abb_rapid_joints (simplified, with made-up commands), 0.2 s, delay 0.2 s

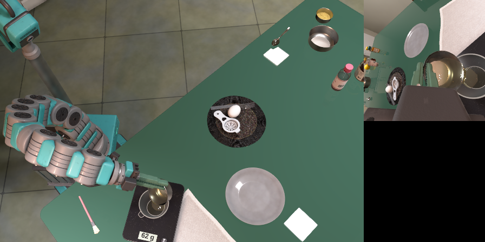R joints 26 -3 21 19 -12 21 23, 456 -310 915, 83 -2 -55, -49 -49 -72, 5. Torso joints 182. Camera 570 -624 1945, -6 46 -89, 100 5 -4
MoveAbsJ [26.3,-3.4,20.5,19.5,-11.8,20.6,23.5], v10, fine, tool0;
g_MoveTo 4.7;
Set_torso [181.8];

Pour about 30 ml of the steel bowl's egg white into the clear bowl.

MoveAbsJ [26.7,-3.5,20.8,19.6,-11.7,20.3,23.9], v10, fine, tool0;
g_MoveTo 0.0;
